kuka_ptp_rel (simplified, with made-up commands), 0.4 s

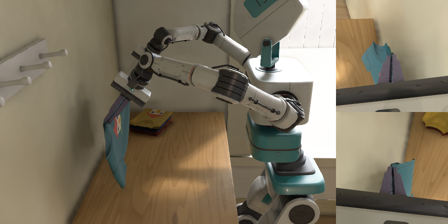R joints 123 30 -106 84 -93 71 -35, 647 -162 358, 62 0 -78, -78 0 -62, 4. L joints 132 36 -119 85 -84 63 -43, 649 226 359, 62 -1 -78, 78 0 62, 4. Torso joints 333. Base. Camera 329 1361 887, 9 -91 -40, -100 -8 -4

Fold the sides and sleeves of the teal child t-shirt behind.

R: GRIP(3.7)
L: GRIP(3.8)
